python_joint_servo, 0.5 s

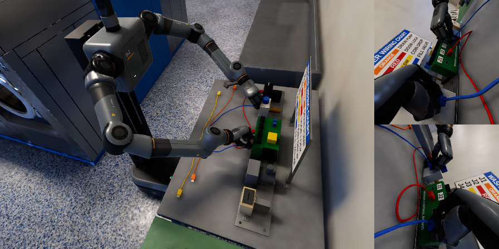R joints 45 61 -72 83 -20 5 56, 677 -179 60, 59 1 -81, 36 89 27, 3, tips 10 30 123, 24 55 124, 6 45 64, -14 43 57. L joints 48 47 -72 75 -29 3 70, 693 68 61, 56 -12 -82, -37 85 -38, 1, tips 6 -33 122, 24 -55 123, 6 -45 64, -14 -43 57. Torso joints 740. Camera 674 -763 844, -29 61 -74, 95 30 -13
right.servo_j([0.784, 1.061, -1.262, 1.441, -0.351, 0.090, 0.977])
right.gripper.move(0.003)
right.move_thumb(0.010, 0.030, 0.123)
right.move_index(0.024, 0.055, 0.124)
right.move_middle(0.006, 0.045, 0.064)
right.move_ring(-0.014, 0.043, 0.057)
left.servo_j([0.845, 0.816, -1.257, 1.306, -0.514, 0.050, 1.216])
left.gripper.move(0.001)
left.move_thumb(0.006, -0.033, 0.122)
left.move_index(0.024, -0.055, 0.123)
left.move_middle(0.006, -0.045, 0.064)
left.move_ring(-0.014, -0.043, 0.057)
torso.move(0.740)

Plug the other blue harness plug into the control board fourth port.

right.servo_j([0.787, 1.056, -1.264, 1.431, -0.350, 0.098, 0.974])
right.gripper.move(0.012)
right.move_thumb(0.011, 0.024, 0.122)
right.move_index(0.024, 0.064, 0.124)
right.move_middle(0.006, 0.044, 0.066)
right.move_ring(-0.014, 0.042, 0.059)
left.servo_j([0.878, 0.821, -1.291, 1.293, -0.519, 0.078, 1.210])
left.gripper.move(0.011)
left.move_thumb(0.009, -0.024, 0.122)
left.move_index(0.025, -0.064, 0.123)
left.move_middle(0.006, -0.045, 0.066)
left.move_ring(-0.014, -0.043, 0.059)
